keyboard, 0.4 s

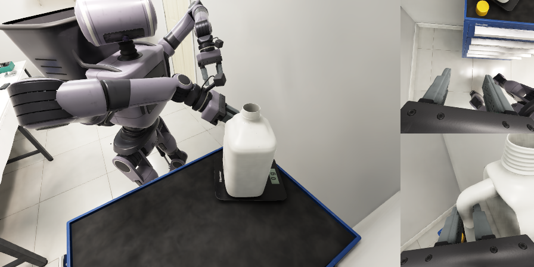R 103 350 434, 84 53 -10, -10 -2 -99, 24. L 38 371 750, 18 89 -41, -92 1 -39, 58. Camera 546, -4 67 74, 100 6 0

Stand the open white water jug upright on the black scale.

R> f6 x24
